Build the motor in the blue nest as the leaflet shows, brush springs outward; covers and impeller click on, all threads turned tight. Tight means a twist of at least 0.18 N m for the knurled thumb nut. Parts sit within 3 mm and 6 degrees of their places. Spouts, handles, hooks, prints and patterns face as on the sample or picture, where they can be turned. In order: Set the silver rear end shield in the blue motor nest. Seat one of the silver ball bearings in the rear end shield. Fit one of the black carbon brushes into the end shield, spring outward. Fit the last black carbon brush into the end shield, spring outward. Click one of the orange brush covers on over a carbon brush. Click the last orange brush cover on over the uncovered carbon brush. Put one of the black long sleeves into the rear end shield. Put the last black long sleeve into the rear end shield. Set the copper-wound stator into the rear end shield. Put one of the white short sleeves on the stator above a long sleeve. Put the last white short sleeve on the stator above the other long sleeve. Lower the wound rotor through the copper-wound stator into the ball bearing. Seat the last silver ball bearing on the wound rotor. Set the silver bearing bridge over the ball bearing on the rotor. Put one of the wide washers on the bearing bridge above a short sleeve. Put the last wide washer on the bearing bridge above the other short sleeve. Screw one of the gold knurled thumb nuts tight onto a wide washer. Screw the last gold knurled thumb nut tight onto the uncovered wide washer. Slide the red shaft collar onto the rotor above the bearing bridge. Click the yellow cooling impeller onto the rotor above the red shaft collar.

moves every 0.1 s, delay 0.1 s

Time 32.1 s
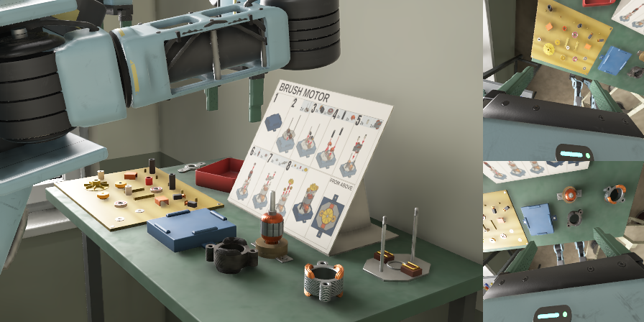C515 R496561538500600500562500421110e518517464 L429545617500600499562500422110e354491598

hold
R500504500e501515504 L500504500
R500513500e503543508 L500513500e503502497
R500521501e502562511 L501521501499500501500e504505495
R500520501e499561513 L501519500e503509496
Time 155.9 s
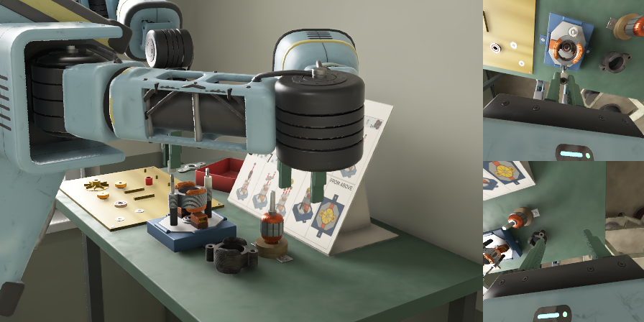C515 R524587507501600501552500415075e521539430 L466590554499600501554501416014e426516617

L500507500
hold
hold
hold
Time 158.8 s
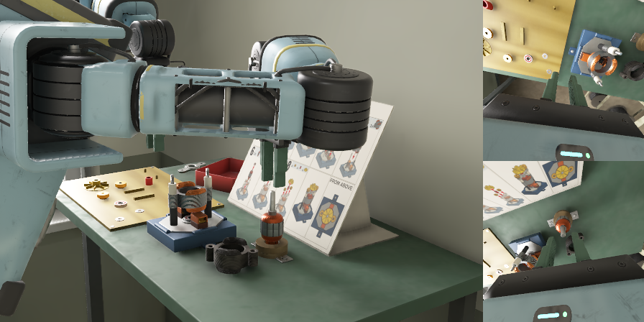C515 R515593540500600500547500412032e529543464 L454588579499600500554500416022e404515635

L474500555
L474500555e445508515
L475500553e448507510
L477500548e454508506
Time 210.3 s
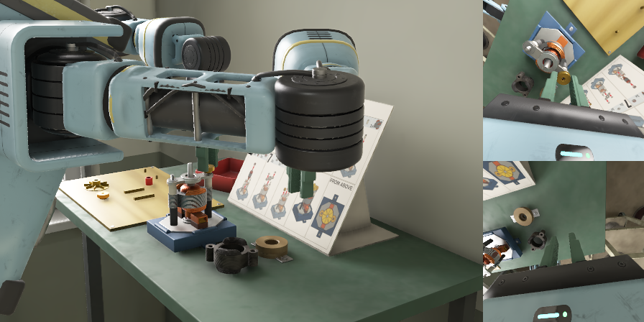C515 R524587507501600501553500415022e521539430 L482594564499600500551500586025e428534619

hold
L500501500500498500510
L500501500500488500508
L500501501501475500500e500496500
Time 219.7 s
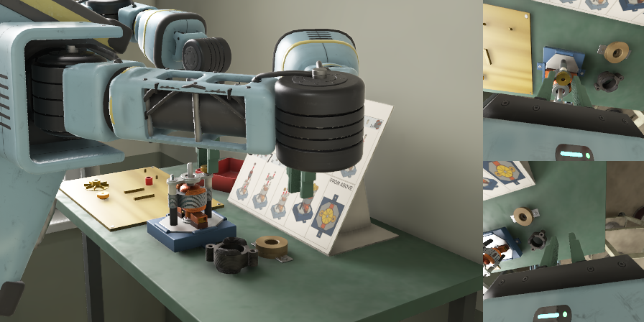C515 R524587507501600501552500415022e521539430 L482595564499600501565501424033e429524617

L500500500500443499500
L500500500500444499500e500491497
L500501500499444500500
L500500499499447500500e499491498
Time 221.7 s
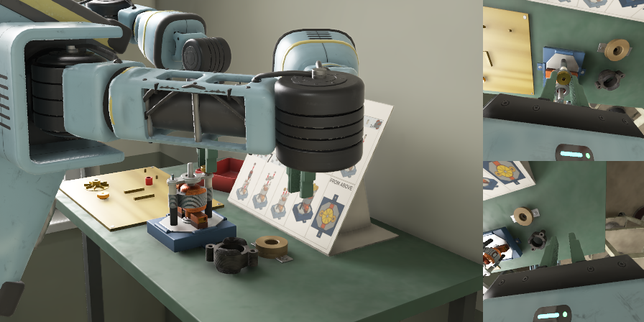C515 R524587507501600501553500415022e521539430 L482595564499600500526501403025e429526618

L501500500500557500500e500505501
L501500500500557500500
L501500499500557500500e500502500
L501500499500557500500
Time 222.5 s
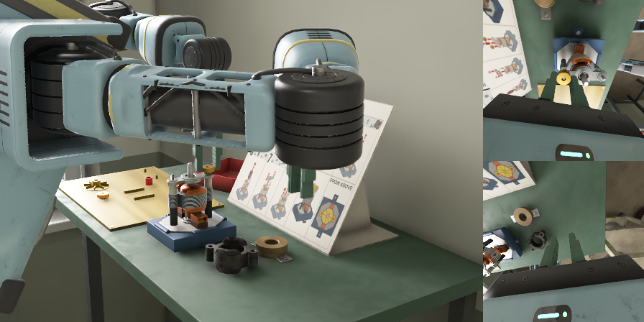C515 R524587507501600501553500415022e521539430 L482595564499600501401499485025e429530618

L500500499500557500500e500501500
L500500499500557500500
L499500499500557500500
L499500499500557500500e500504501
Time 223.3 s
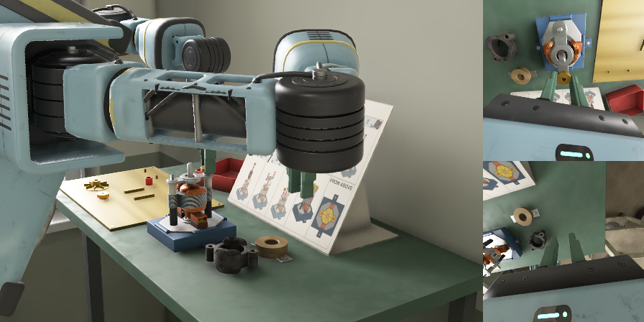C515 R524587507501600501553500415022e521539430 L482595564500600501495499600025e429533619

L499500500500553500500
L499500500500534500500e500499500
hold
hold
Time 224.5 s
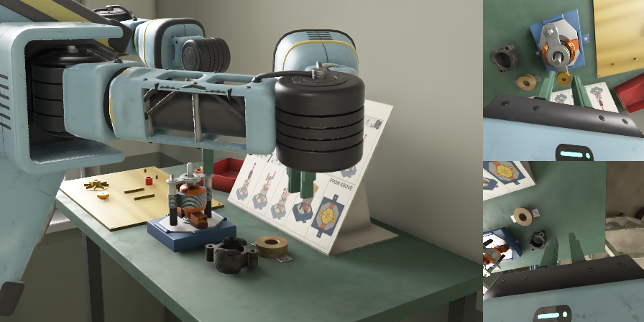C515 R524587507501600501553500415022e521539430 L482595564500600501482499598033e429533619

L500500500500443500500
L499501500500443500500e500497500
L500499500500443500500
L500499500500443500500e500494499
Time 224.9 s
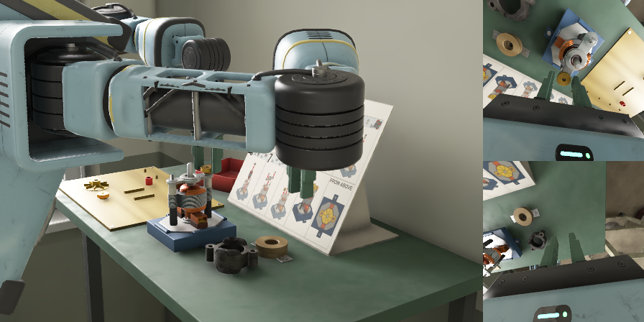C515 R524587507501600501553500415022e521539430 L482595564499600501410499543033e429531618

L500500500500443500500
L500501500500443500500
L500501500499444500500e500498500
L500499500499444500500
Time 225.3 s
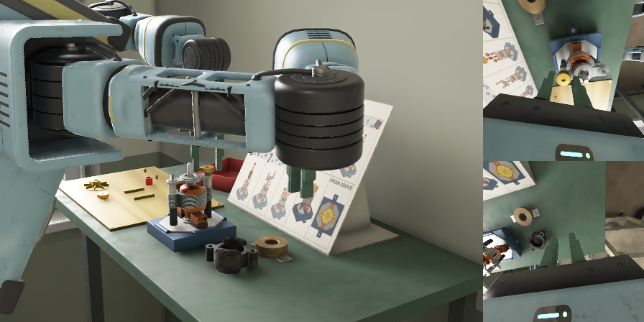C515 R524587507501600501553500415022e521539430 L482595564499600501408499462033e429530618

L500499500500443500500e499493500
L500499500500443500500
L500500499500443500500e500495499
L500501500500443500500
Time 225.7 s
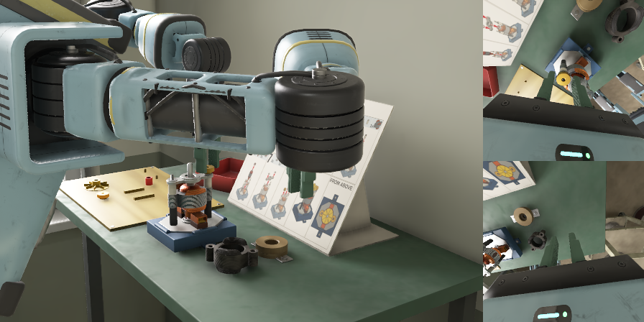C515 R524587507501600501553500415022e521539430 L482595564499600501457500410033e429528618

L500500500500443500500e500492498
L500500500500443500500
L500499500500444500500
L500502500499444500500e500494499
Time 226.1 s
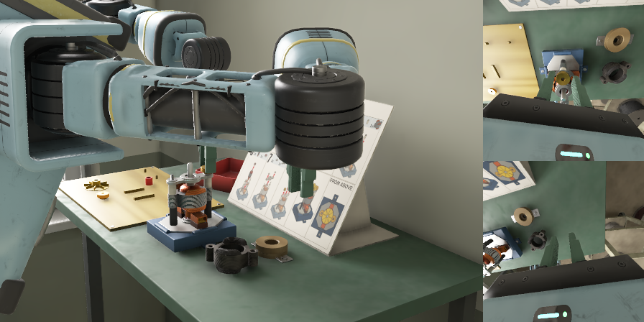C515 R524587507501600501553500415022e521538430 L482595564499600501548501412033e429525617

L501500500500443500500
L500499500500443500500
L500499500500443500500e499491498
L500500500500443500500
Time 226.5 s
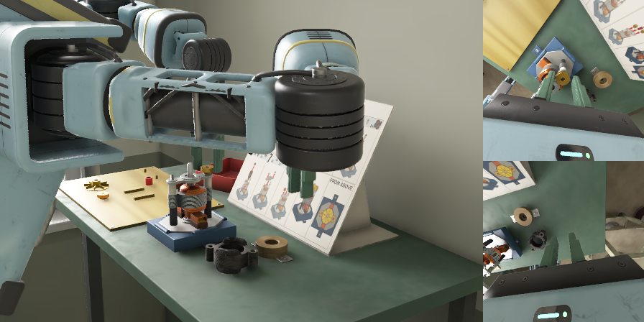C515 R524587507501600501553500415022e521539430 L482595564499600500594501466033e429523617

L500500499500447500500
L500500500500467500500
L500500500500488500500
hold
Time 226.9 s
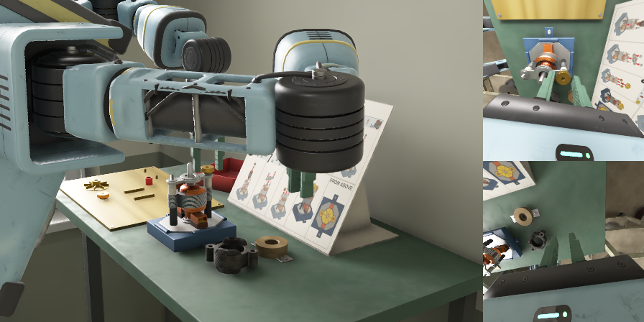C515 R524587507501600501553500415022e521539430 L482595564499600500593501536033e429520616

hold
L500500500500512500481
L499500500500526500500e499502502
L499500500500541500500
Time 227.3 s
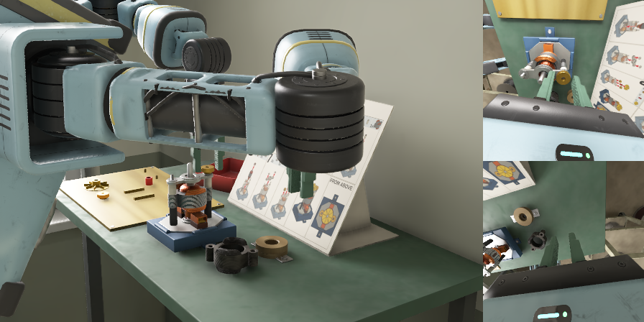C515 R524587507501600501552500415022e521539430 L482595564499600500597501526026e429521616

L500500500500552500500e500506502
L500500500500557500500
L501500501500558500500e500507502
L501500501500558500500
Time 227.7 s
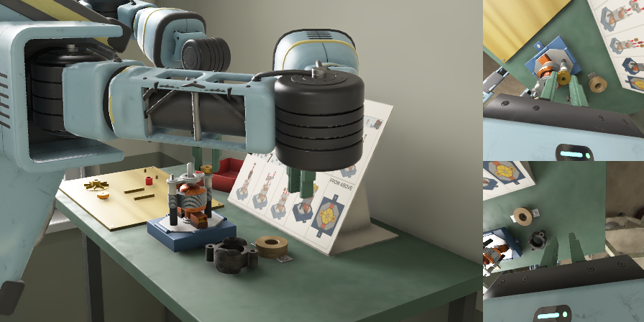C515 R524587507501600501553500415022e521539430 L482595564499600500588501452025e429524617

L501500500500559500500e500507502
L501500500500559500500
L501500500500558500500e500505501
L501500500500558500500
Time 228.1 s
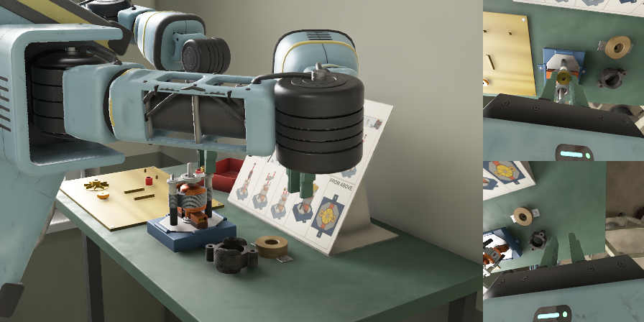C515 R524587507501600501553500415022e521539430 L482595564499600501521501402025e429527618

L501500499500559500500e501505500
L501500499500559500500
L501500499500559500500e501502499
L501500499500558500500
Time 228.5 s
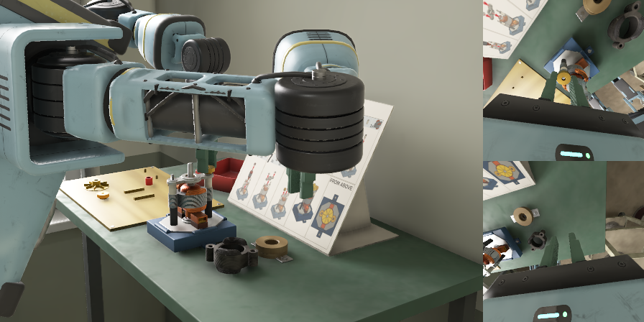C515 R524587507501600501553500415022e521539430 L482595564499600501439500421025e429529618

L501500499500558500500
L501500498500559500500
L500500498500559500500e501504500
L500500498500559500500
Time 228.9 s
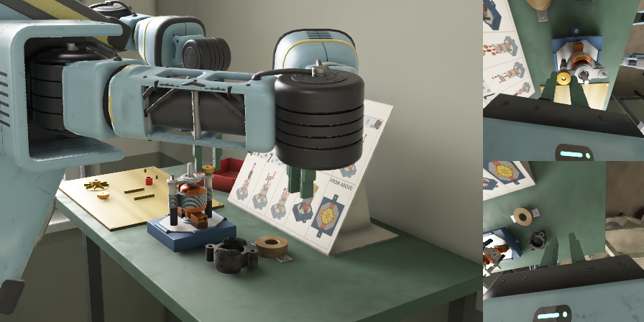C515 R524587507501600501553500415022e521539430 L482595564499600501400499494025e429531619

L500500498500559500500e501501499
L499500498500559500500
L499500498500558500500
L499500499500558500500e500501500
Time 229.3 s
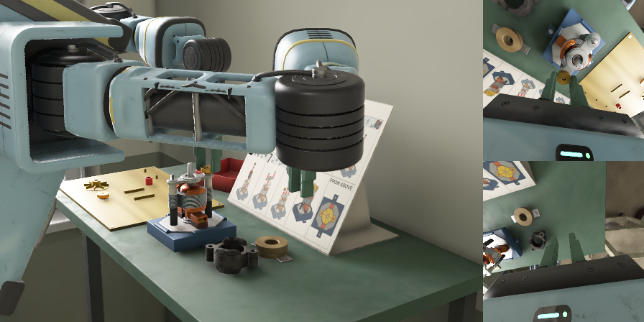C515 R524587507501600501552500415022e521539430 L482595564499600501431499572025e429533619

L499500499500555500500
L499500499501535500500
L499500499500513500500
hold
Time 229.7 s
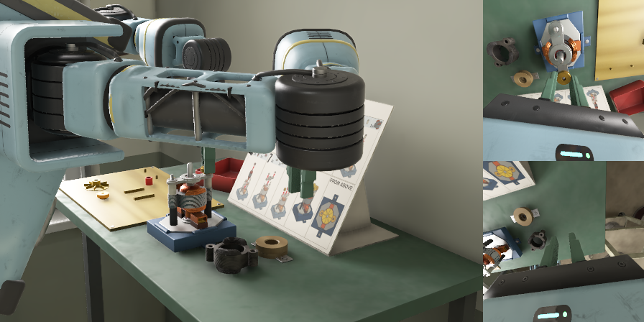C515 R524587507501600501552500415022e521539430 L483595564499600501485499599025e429533619

hold
L499500500500488500510
L499500500500474500508
L499500500500459500500e501497499
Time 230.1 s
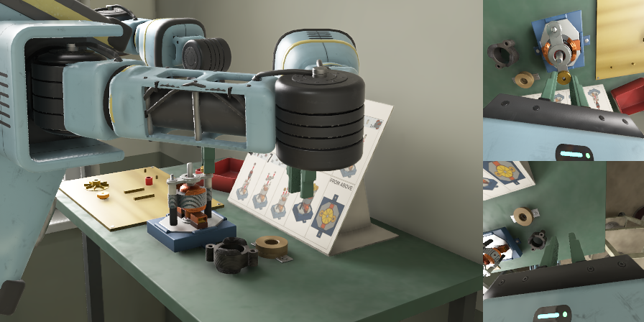C515 R524587507501600501553500415022e521539430 L483595564499600500476499597025e429533619

L499500499500447500500
L499500499500442500500e501497499
L500499500500442500500
L500500500500441500500e500495499
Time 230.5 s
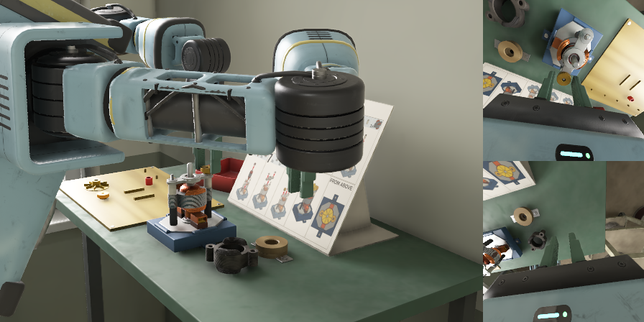C515 R524587507501600501553500415022e521539430 L482595564499600501422499562033e429532619

L500500500500441500500
L500500500500442500500e500495499
L500501500500442501500
L500500500500441500500e500494499
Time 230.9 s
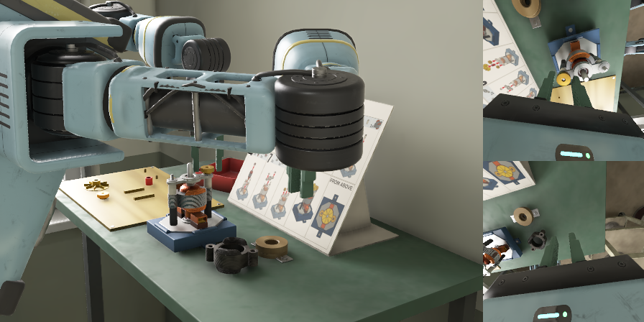C515 R524587507501600501552500415022e521539430 L482595564499600501404499471033e429530618

L500500500500441500500
L500499500500442500500
L500500500500442500500e500494499
L500500500500441500500
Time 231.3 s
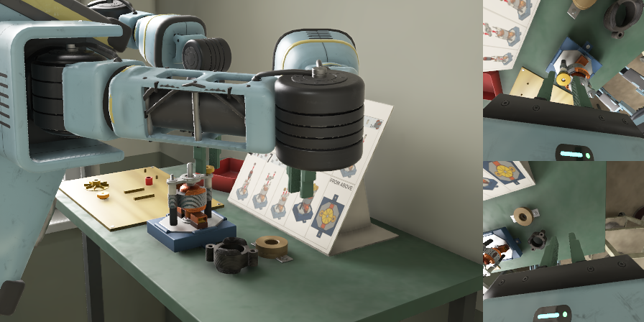C515 R524587507501600501553500415022e521539430 L482595564499600501451500413033e429529618

L500500500500441500500
L500500499499442500500e500495499
L500500500500442500500
L500500500500441500500e500491498
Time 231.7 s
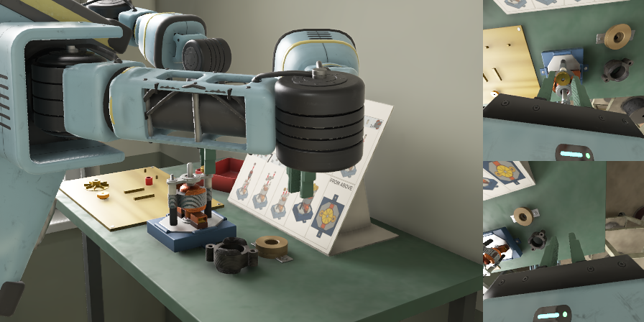C515 R524587507501600501553500415022e521539430 L482595564499600500544500410033e429526617

L500500500500441500500
L500499500500442500500
L500500500500442500500e500491497
L500500500500441499500
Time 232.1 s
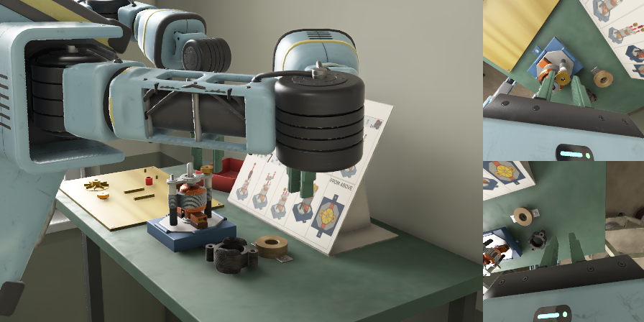C515 R524587507501600501553500415022e521539430 L482595564499600500594501465033e429524617

L500500500500445499500
L500500500500466500500
L500500500500487500500
hold
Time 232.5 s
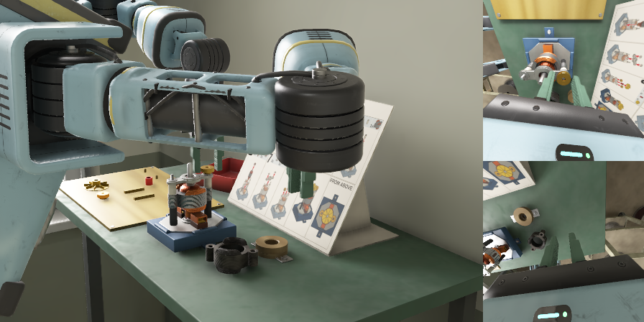C515 R524587507501600501553500415022e521539430 L482595564500600500593500537033e429521616

L500500500
L500500500500503500482
L500500500500512500500
L500500500500523500500
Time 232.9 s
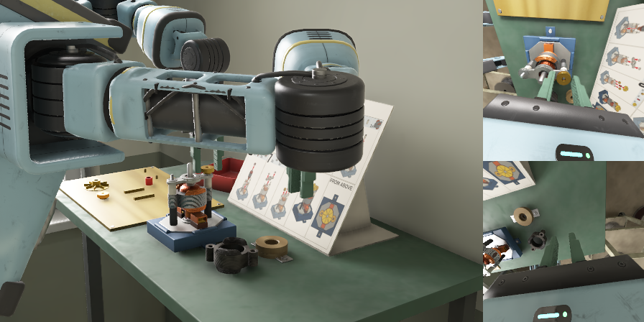C515 R524587507501600501552500415022e521539430 L482595564500600501594500535025e429521616

L500500500500537500500e500503501
L500500500500548500500
L500500500500554500500
L501500500500555500500e500507502
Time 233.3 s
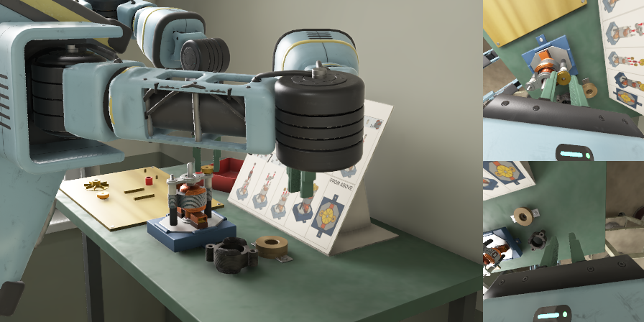C515 R524587507501600501553500415022e521539430 L482595564500600500599500487025e429523617

L501500500500555500500
L501500500500554500500
L500500500500554500500e500504501
L501500500500555500500
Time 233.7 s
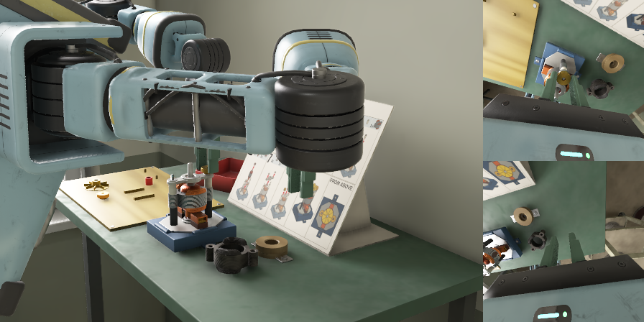C515 R524587507501600501553500415022e521539430 L482595564499600500551500414025e429526618

L501500500501555500500
L501500500500555500500e501505500
L501500500500555500500
L501500499501551500500
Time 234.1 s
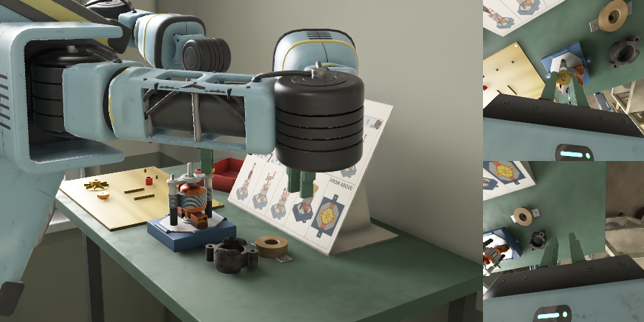C515 R524587507501600501553500415022e521539430 L482595564499600500482500402025e429528618

L501500499500532500500
L501500499500512500500
hold
hold
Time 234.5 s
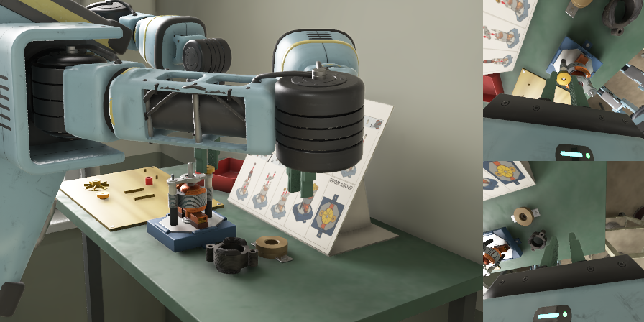C515 R524587507501600501553500415022e521539430 L482595564498600500438499422025e429530618

L500500499500512500500e500496499
L500500499500526500500
L501500499500541500500
L500500499500551500500
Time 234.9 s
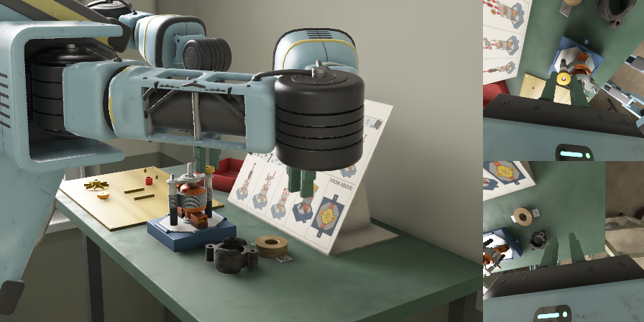C515 R524587507501600501552500415022e521539430 L482595564498600500420499440025e429530618

L500500499500557500500e501501499
L500500499500558500500
L500500499500559500500
L500500499500559500500
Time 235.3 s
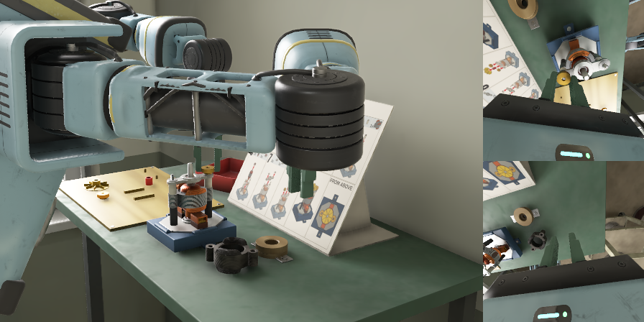C515 R524587507501600501553500415022e521539430 L482595564498600501402498517025e429532618

L500500499500559500500e500501500
L499500499500560500500
L499500499500560500500
L499500499500557500500e499504502
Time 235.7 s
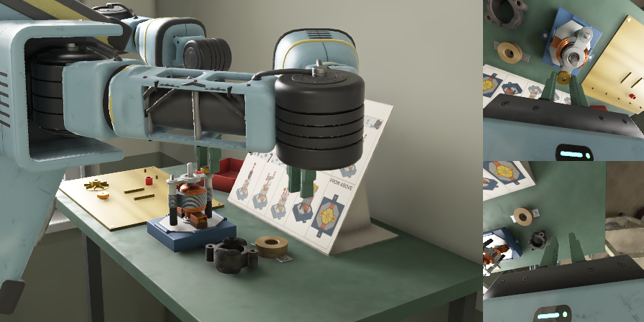C515 R524587507501600501553500415022e521539430 L483595564499600501448498585025e429533619

L499500500500538500500
hold
L500500500500505500500
hold
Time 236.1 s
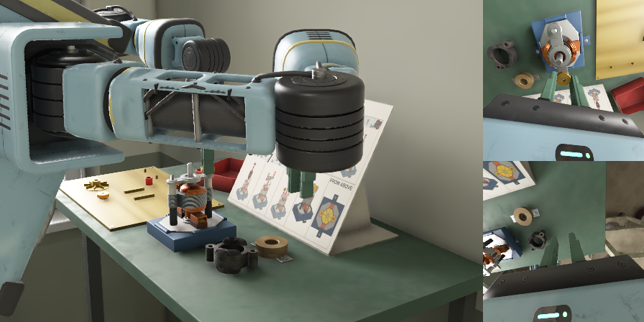C515 R524587507501600501553500415022e521539430 L482595564500600501487499599025e429533619

L500500500500502500510
L500500500500502500508
hold
hold
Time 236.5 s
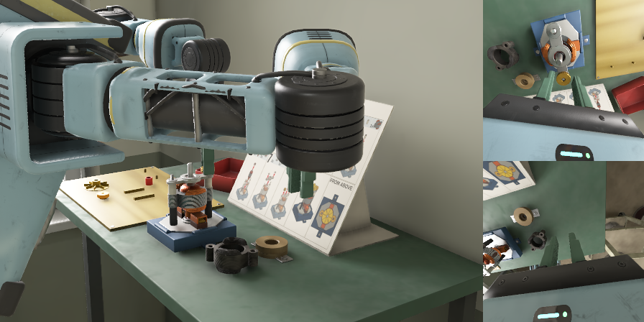C515 R524587507501600501553500415022e521539430 L482595564500600501488499599035e429533619

hold
hold
L499497501500499500500
L495485504500495500500
L489474508500488500500
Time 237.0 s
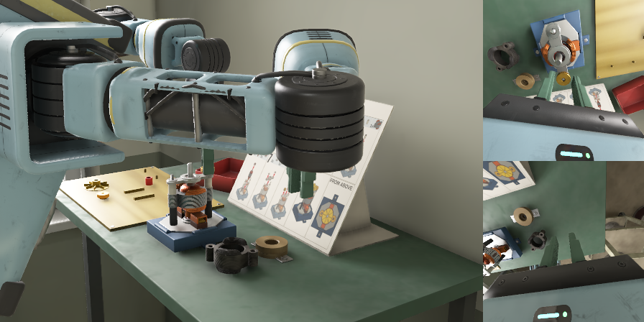C515 R524587507501600501552500415022e521539430 L482594564500600501487499599033e428532620

L476479517500475500500e479484519
L464492525499462500500e468489528
L457499532499453500500e459493533
L453501534500449500500e454494532
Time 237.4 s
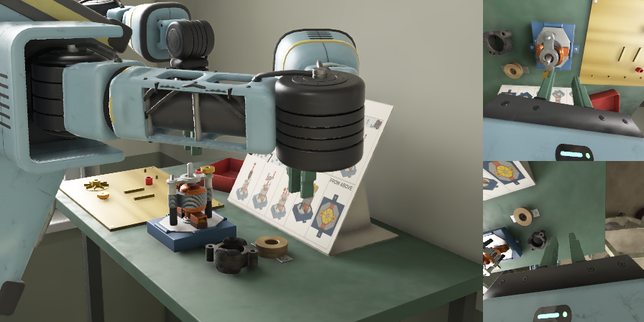C515 R524587507501600501553500415022e521539430 L470587572500600501447499585033e415527630

L452500534500448501500e450495530
L452501534500448501504e447498527
L451509535499447501500e444504523
L452516535500447500500e440507520
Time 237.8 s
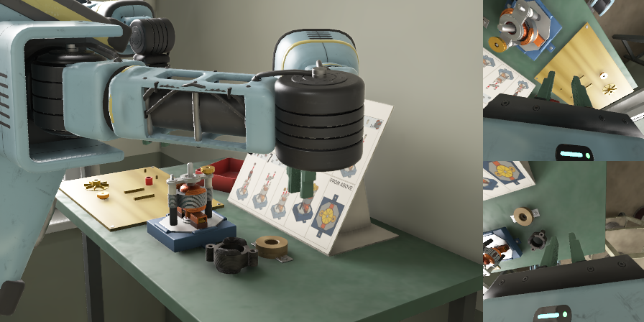C515 R524587507500600501553500415022e521539430 L450588587499600500403499524037e392526642

L452531536500448500500
L453543535500449501500
L458548531500454501500
L465546525500462500500
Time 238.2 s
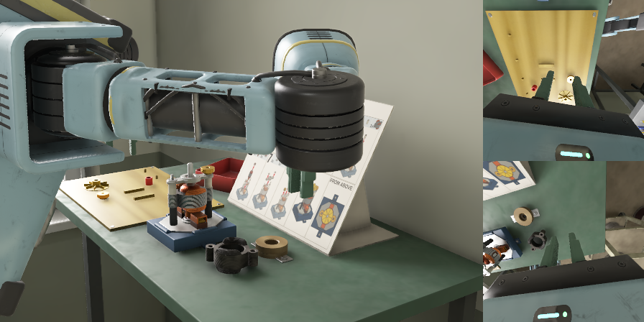C515 R524587507501600501553500415022e521539430 L430602602499600500413499451037e366536647

L477536516500475500500
L489523508500488500500e487507499
L497510503500496500500
hold
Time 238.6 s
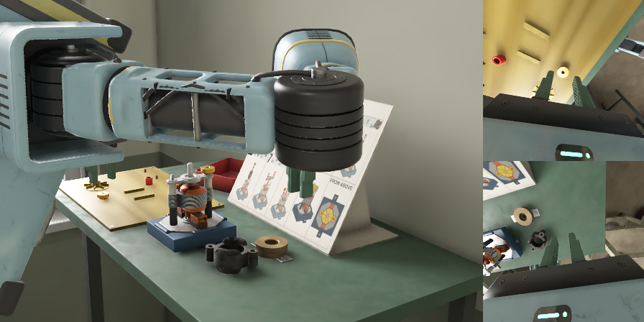C515 R524587507501600501552500415022e521539430 L421616607500600499433499426037e358541647

L500500500
hold
L500501500
L500503500
L500507500
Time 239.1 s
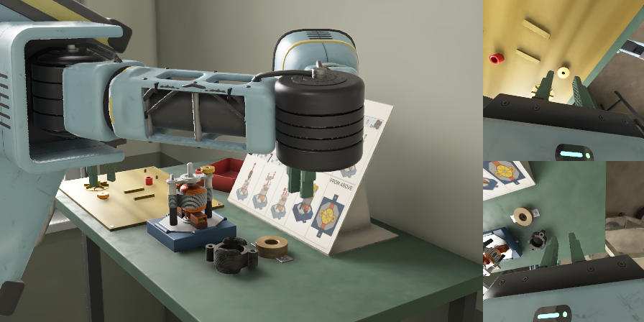C515 R524587507501600501553500415022e521539430 L421616608499600499433499426037e358541647

L500512500
L500516500
L500514500
L500510500
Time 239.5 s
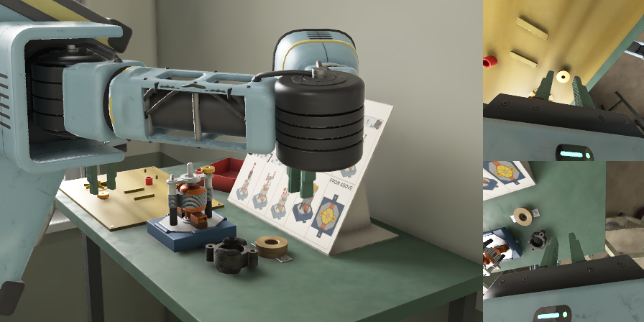C515 R524587507501600501553500415022e521539430 L421622608499600499433499426037e359544647

hold
hold
L500500500
L500500500500500500477
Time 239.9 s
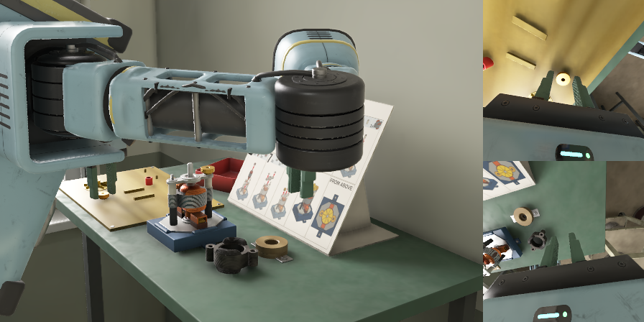C515 R524587507501600501553500415022e521539430 L421623607499600499433499426037e359544647

hold
hold
hold
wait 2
L500493500
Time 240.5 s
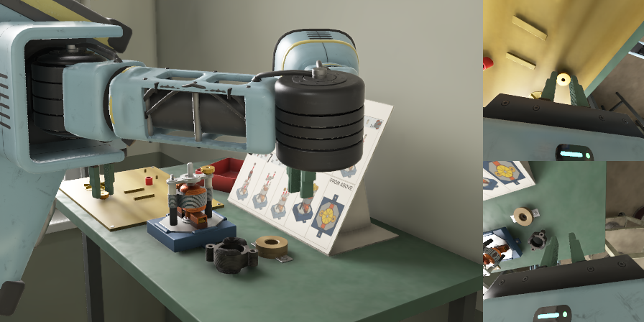C515 R524587507501600501553500415022e521539430 L421623607499600499433499426025e359544647

L501484499500499500500
L503469496500495500500
L507457491500489500500e509481500
L516449480500476500500e524477501
